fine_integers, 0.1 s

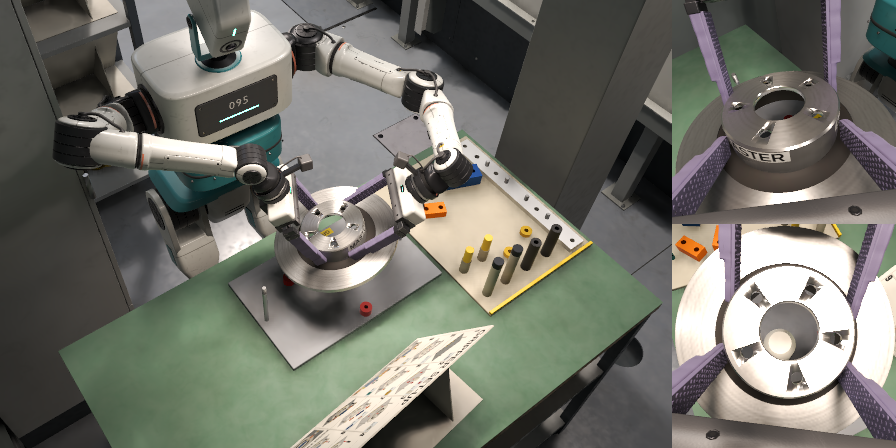R 465 2 205, 23 43 -87, 88 -47 0, 128. L 501 69 214, -35 -66 -67, -88 47 0, 127. Base. Camera 1218 -507 1414, -49 37 -79, 56 83 3
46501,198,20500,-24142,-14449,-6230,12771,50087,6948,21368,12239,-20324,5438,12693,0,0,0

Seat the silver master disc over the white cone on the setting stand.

47022,2581,19751,-23890,-13924,-7250,11800,49597,7099,19743,11819,-20216,5475,11780,9,-5,0
